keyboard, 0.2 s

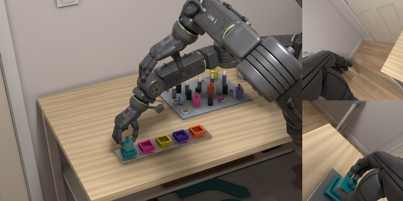R -115 933 1338, 0 100 0, -90 0 -43, 27, tips 13 20 104, 20 59 106, 5 59 105, -8 35 47, -18 35 43. L 7 581 1112, 0 100 0, 100 0 2, 81, tips 13 10 103, 18 -89 104, 3 -90 105, -11 -90 102, -24 -88 86. Base. Camera 993, -2 51 86, 100 4 0

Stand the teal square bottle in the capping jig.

R> f5 x15
